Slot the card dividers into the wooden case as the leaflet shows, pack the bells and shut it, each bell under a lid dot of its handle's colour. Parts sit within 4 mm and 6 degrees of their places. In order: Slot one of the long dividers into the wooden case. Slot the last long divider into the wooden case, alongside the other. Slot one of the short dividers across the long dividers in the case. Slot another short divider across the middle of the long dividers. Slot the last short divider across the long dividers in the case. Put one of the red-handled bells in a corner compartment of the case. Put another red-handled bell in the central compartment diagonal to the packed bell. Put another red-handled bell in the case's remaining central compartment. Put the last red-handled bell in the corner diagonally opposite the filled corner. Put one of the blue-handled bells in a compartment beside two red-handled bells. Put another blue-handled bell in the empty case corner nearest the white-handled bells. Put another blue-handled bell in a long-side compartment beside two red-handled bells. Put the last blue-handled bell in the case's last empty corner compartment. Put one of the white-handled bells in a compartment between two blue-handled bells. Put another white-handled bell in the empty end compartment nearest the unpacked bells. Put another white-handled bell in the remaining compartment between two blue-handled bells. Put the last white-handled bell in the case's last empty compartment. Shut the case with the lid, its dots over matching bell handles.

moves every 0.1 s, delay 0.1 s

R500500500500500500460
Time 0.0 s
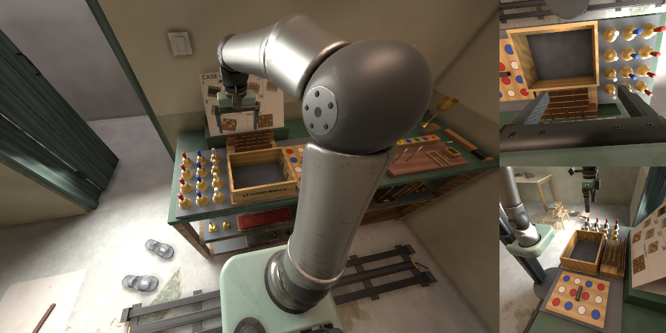C551 R492591371500600500401500483110e526518289

R500502502500498500460
R501504506500495500460
R502508513500491500460
R504513519500486500460
R504516523500482500486
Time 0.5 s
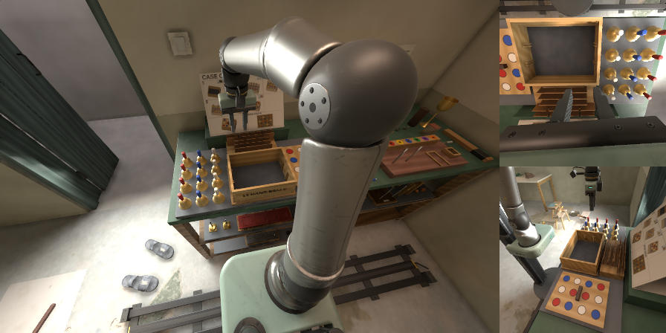C551 R492594376500600500404500473022e526519292

R504516523500481500500
R505516523500481500500
R505516524500481500500
R505516525501481500500
R504517524501481500500
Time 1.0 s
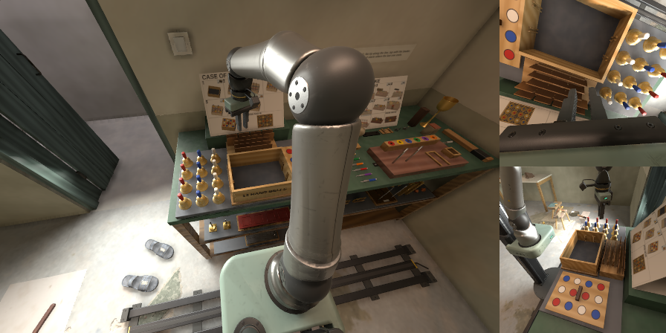C551 R495604390500600500422500437019e527525308

R504516523500481500500
R504516524500481500500
R505516524500482500500
R505516524501482500500
R504517524501481500500
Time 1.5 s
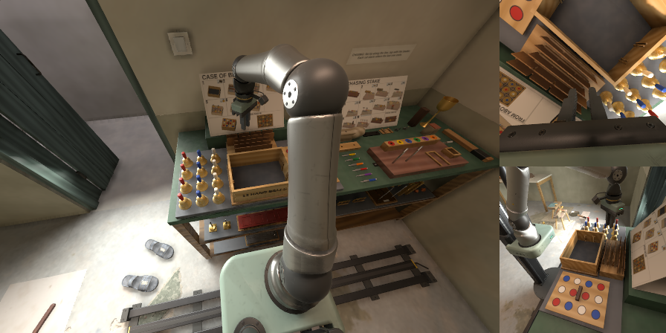C551 R498613403500600500450500413019e528533321

R504517524500481500500
R505516524500481500500
R505516524500481500500
R504516523500481500500
R505517524501482500500
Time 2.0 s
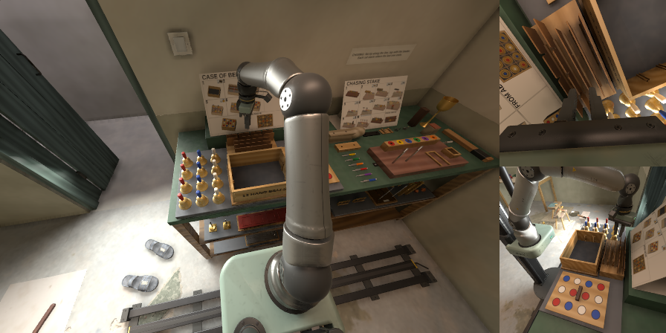C551 R501622417500600499486499401019e529544334

R505516524501482501500
R504515523500482500500
R503513519500485500500
R502509513501490500500
R502505507501495500500
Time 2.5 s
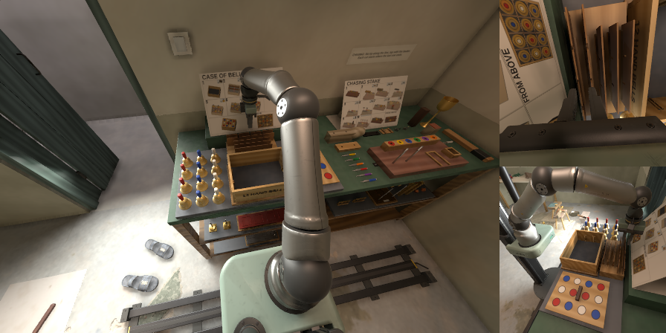C551 R503630428500600500515500401019e530555343

R500502502500498500500
hold
hold
R500502501
R500510501
R499520501
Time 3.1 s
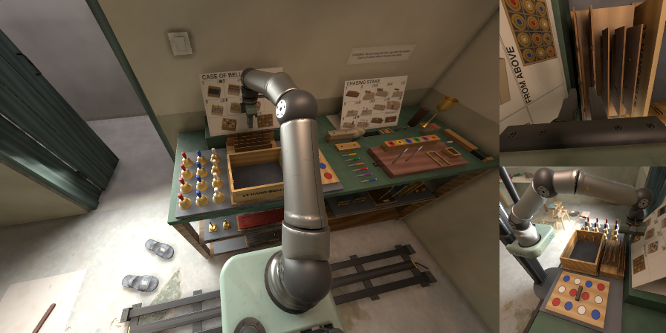C551 R503631428500600500517500401019e530556344

R499529501
R500532501
R500525500
R500514500
R500506500
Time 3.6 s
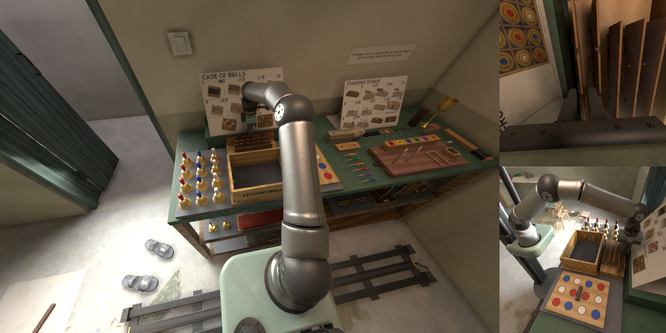C551 R503645429500600500517500401019e530560347

hold
hold
R500500500501500500482
hold
hold
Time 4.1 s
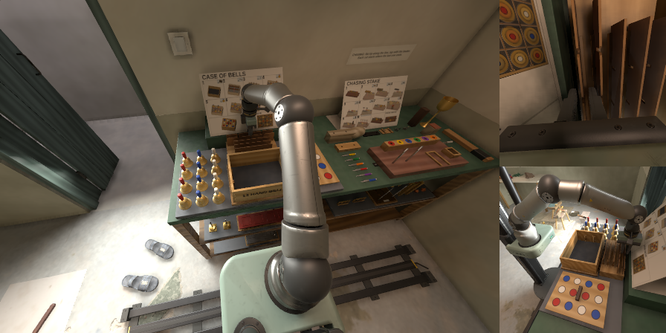C551 R503646429500600500517500401005e530560347

hold
R500498500
R500492500
R500484500
R500472500
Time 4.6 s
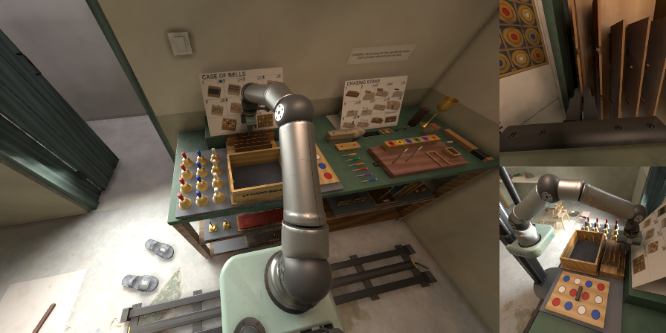C551 R503644429500600500517500401002e530560346

R500464497
R502468485
R505477472499501500500
R508488460499503500500
R509497453500503500500
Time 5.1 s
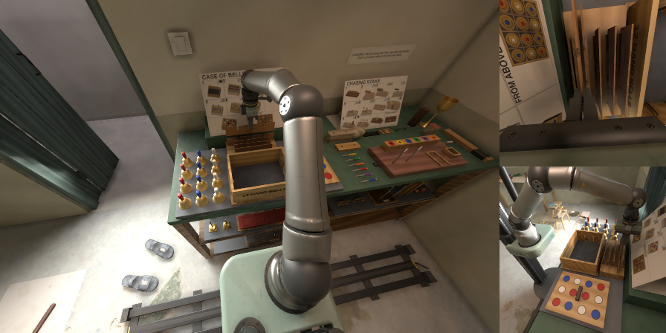C551 R504628420500600500515500401002e533545335

R510500449500503500500
R509501449499503500500
R509502450499503500500
R510501450499503500500
R510501449499503500500
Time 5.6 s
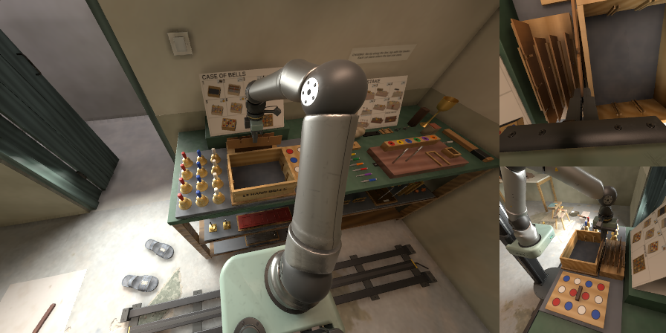C551 R509629392500600501509501400002e536528313

R509501450499503500500
R508501451500503500500
R509501454500503500500
R507500465499502500500
R504500478499501500500
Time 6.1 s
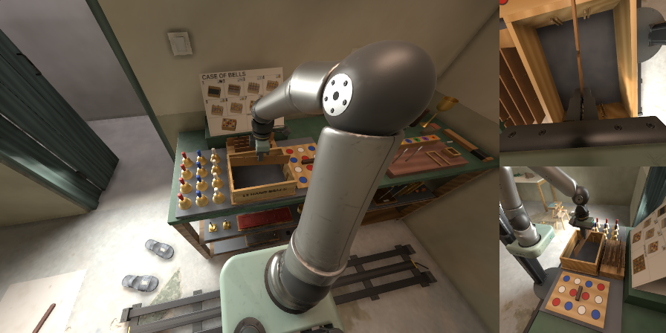C551 R513629367500600501504501400002e535520295

R502501489
hold
hold
hold
R500506500
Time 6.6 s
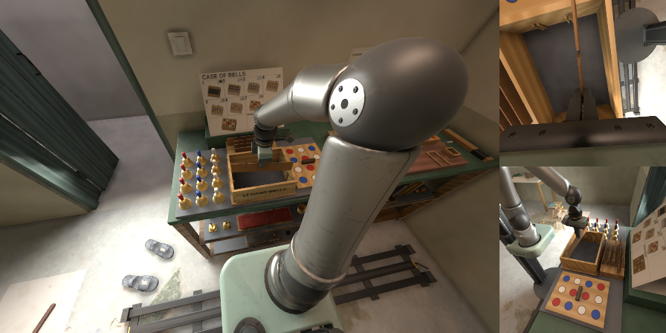C551 R514630361500600500503500400002e534518290

R499513500
R499517501500496500500
R500517501500491500500
R500517500500491500500
R500516499500493500500
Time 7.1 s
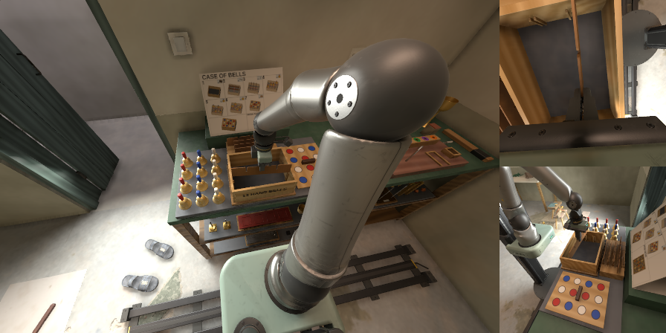C551 R514636361500600500510500400002e535520295

R500515500500496500500
R500514500
R500517500
R500521500
R500524500
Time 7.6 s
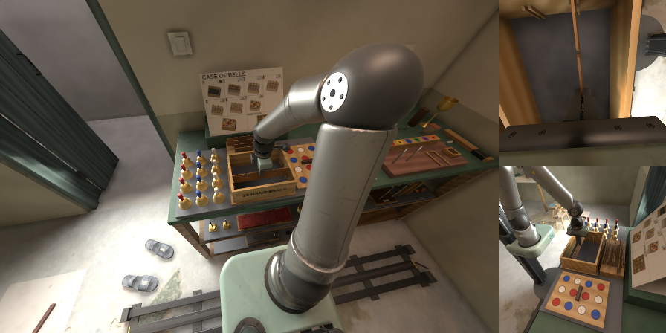C551 R514647361500600500516500401002e536523304

R500523500
R500517500
R500509500
R500504500
hold
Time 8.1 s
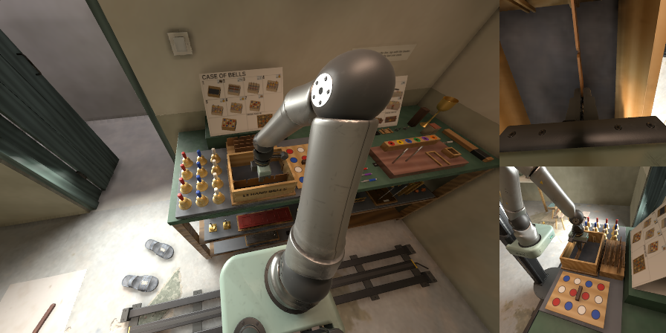C551 R514656361500600500516500401002e536526310

hold
R500500500500500500516
hold
hold
hold
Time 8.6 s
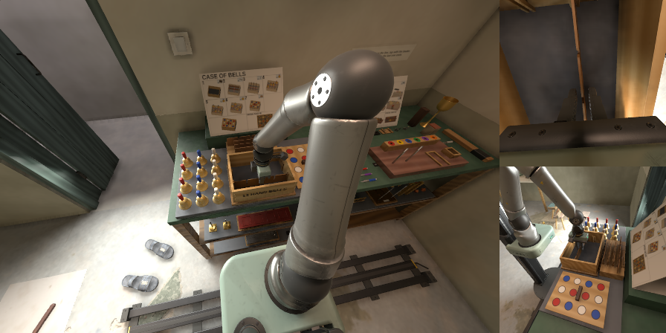C551 R514656361500600500517500401018e536526310

R500499500
R500491500
R500480500
R499465502
R498455507
R497455519
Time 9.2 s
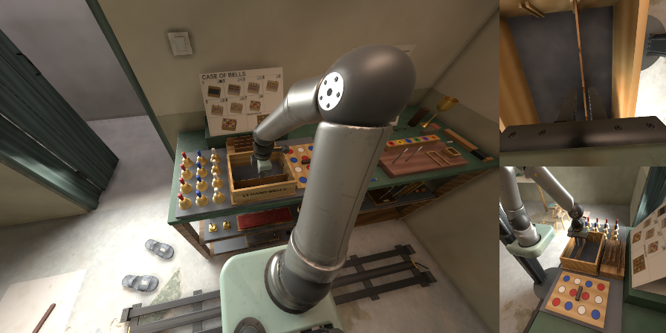C551 R514644362500600500516500401018e536523303

R495463532
R492477543e506509522
R490490550
R490498553
R490500553
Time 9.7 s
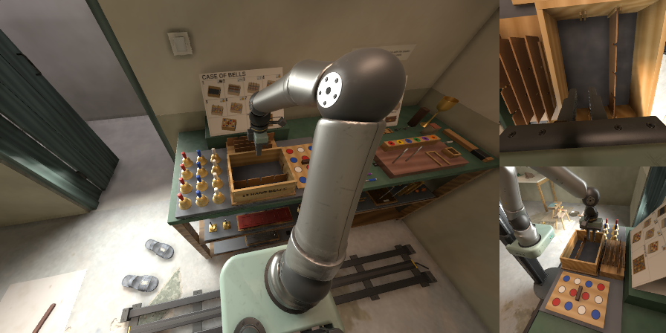C551 R510630386500600499517499401018e537527312

R491500553
R490501553
R490501553
R491501550
R493501539
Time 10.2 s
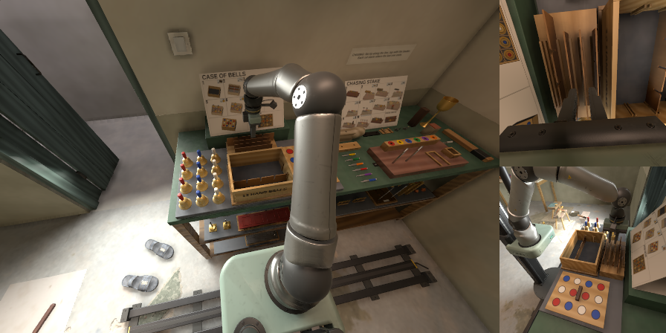C551 R505630415500600499517499401018e534544334

R495500525
R497500512
hold
hold
hold
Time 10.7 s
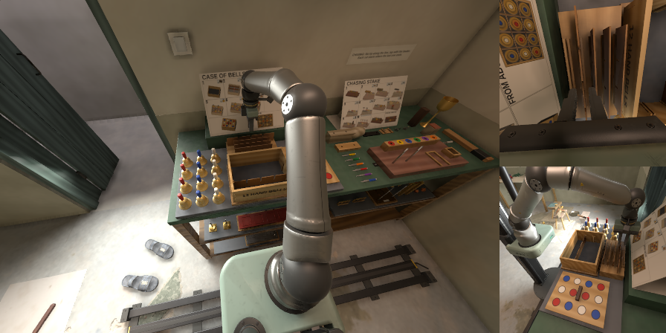C551 R504630422500600499517499401018e532550339

R500510500
R500521500
R500530500
R500532500
R500525500
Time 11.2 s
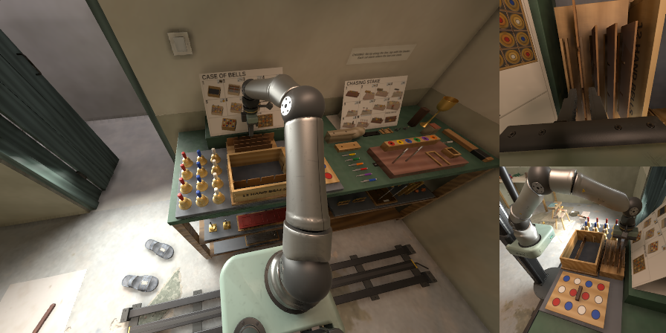C551 R504642422500600500517500401018e532553342

R500515500
R500506500
hold
hold
R500500500500499500482
hold
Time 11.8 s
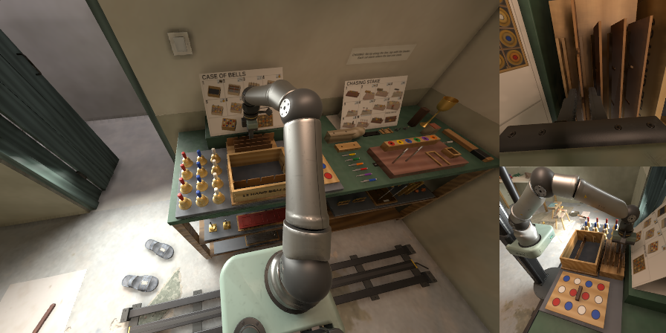C551 R504646422500600500517500401018e532554343

hold
hold
R500496500
R500489500
R500478500
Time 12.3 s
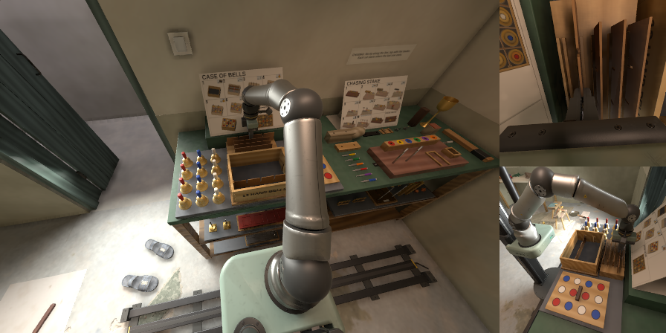C551 R504645422500600500517500402002e533554343

R500466499
R501464491500501500500
R504472479500502500500
R507484466500503500500
R509494456500504500500
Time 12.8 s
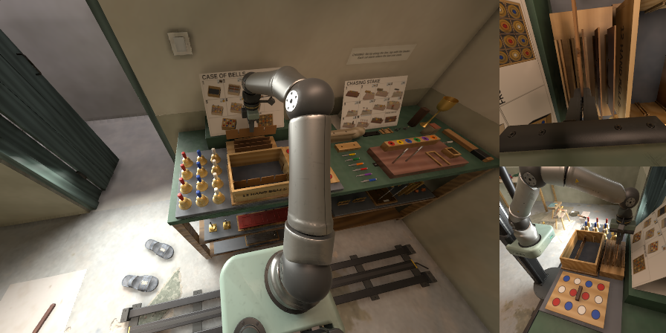C551 R505629416500600500515500401002e533546336

R509500451500505500500
R509502450499505500500
R509502450499504500500
R509502451499504500500
R508501459499504500500
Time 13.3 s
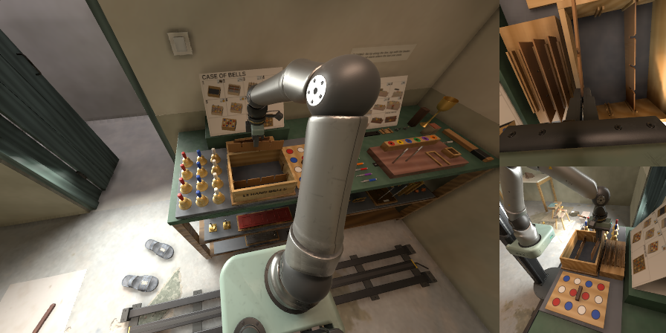C551 R510629386500600501506501400002e536527311

R505501471499503500500
R503501484
R502500494
R501500499500500500500
hold
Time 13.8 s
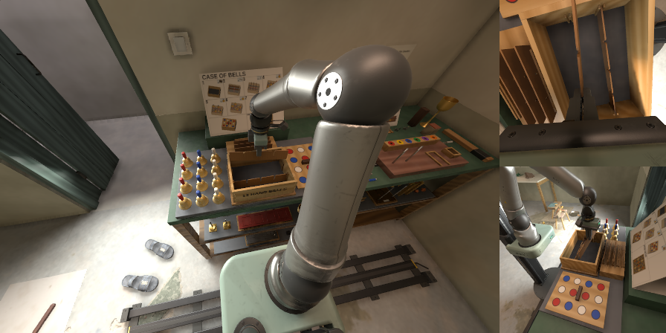C551 R512630377500600500503500400002e536523304

hold
R499506501
R499513500
R499517500500496500500
R500517500500491500500
R500517500500490500500
